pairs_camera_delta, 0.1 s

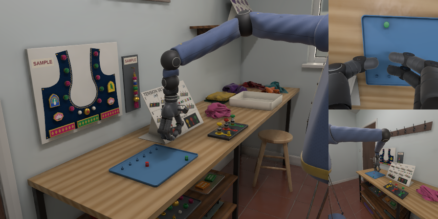R 39 132 1355, 4 96 26, -59 24 -77, 18, tips 0 -21 159, 15 20 160, -15 19 160. Camera 581, -4 -96 -26

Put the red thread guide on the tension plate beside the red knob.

position x=-44 y=+11 z=-31 rotation rx=+0.0 ry=-0.1 rz=+0.4 thumb thumb_x=+0 thumb_y=+0 thumb_z=+0 index index_x=+0 index_y=+0 index_z=+1 middle middle_x=+0 middle_y=+0 middle_z=+0
